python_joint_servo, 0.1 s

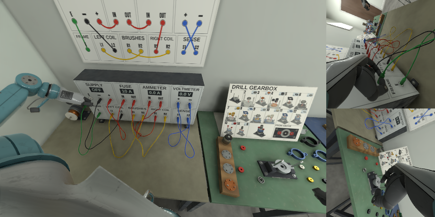R joints -8 30 25 129 52 -83 -52, 376 -371 163, 30 -26 -92, 66 75 0, 11, tips 18 28 106, 17 66 108, 6 43 74. L joints -37 59 50 86 108 -72 -109, 323 600 183, 45 20 -87, -41 91 -1, 2, tips 18 -34 106, 19 -57 108, 7 -45 63. Torso joints 407. Base. Head 29 46. Camera 109 39 625, 61 33 -72, 48 -88 0
right.servo_j([-0.142, 0.515, 0.435, 2.258, 0.912, -1.446, -0.899])
right.gripper.move(0.011)
right.move_thumb(0.018, 0.028, 0.106)
right.move_index(0.017, 0.066, 0.108)
right.move_middle(0.006, 0.043, 0.074)
left.servo_j([-0.640, 1.033, 0.881, 1.497, 1.881, -1.251, -1.897])
left.gripper.move(0.002)
left.move_thumb(0.018, -0.034, 0.106)
left.move_index(0.019, -0.057, 0.108)
left.move_middle(0.007, -0.045, 0.063)
torso.move(0.407)
base.move(0.000, 0.000, 0.000)
head.move(0.499, 0.798)

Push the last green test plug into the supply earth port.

right.move_thumb(0.018, 0.028, 0.107)
right.move_index(0.017, 0.066, 0.107)
right.move_middle(0.006, 0.043, 0.073)
left.servo_j([-0.613, 1.062, 0.845, 1.468, 1.883, -1.237, -1.898])
left.gripper.move(0.000)
left.move_thumb(0.018, -0.038, 0.104)
left.move_index(0.019, -0.053, 0.106)
left.move_middle(0.007, -0.044, 0.063)
